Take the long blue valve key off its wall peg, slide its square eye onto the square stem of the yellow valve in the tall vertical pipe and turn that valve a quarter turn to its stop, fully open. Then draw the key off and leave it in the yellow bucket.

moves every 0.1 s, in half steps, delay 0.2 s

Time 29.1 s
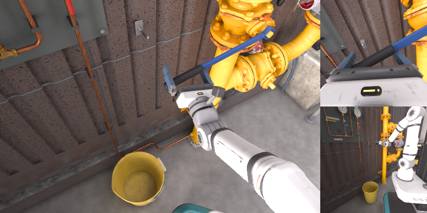C558 R519642377469493595591525532110e560588252

R512584504523496441500
R517592506527496439500
R523598508529496439500
R528598510529496439500
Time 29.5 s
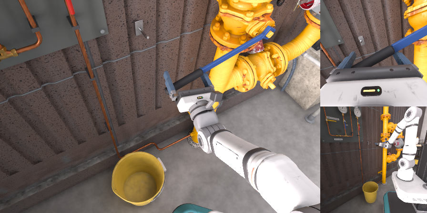C558 R520647378468493595593518533110e559588257

R531596511527498439500
R536594514527498439500
R538590515528498441500
R544586517526498442500
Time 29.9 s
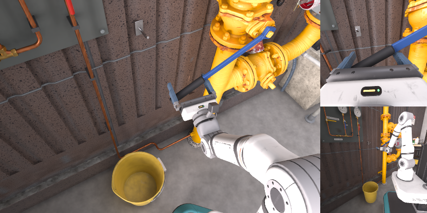C558 R524660379466489593594500534110e555590273

R546582518527498444500
R550580521527498444500
R554578521527498444500
R557574522527498444500
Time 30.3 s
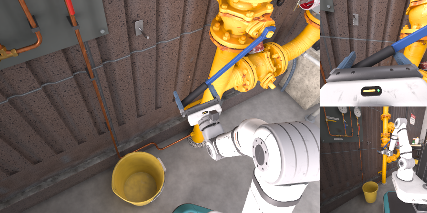C558 R531674382463487592592480534110e556594290

R560570525528498446500
R563566526529498445500
R565564528529498443500
R564556526528498446500
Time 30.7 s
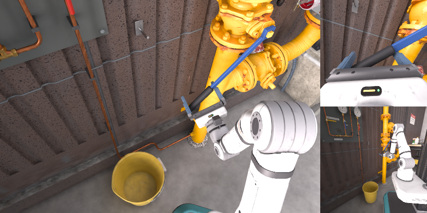C558 R538684386461485591587462531110e560602306

R557546522525498449500
R545536516522498454500
R535526512
R529520508
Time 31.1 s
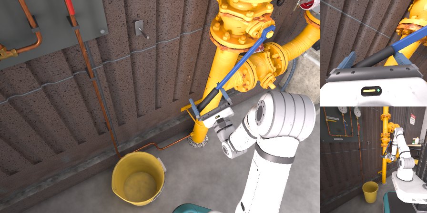C558 R546691390459484590582449528110e567609316

R529520508518496465500
R529520508519496462500
R529520508
R526518507
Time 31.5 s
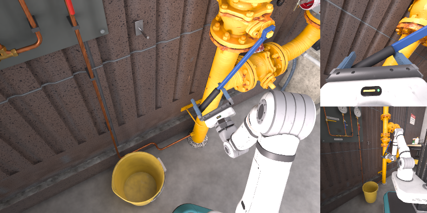C558 R547693391458484589580446528110e569611318

hold
hold
R531518511517500463500
R538522519520500459500
R549528525522500454500
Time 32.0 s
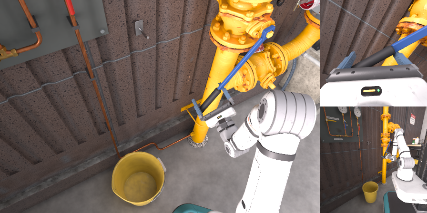C558 R548693391458484589579445527110e570612319

R560532530525500451500
R571534536529498445500
R579534539531498442500
R584532542532498440500
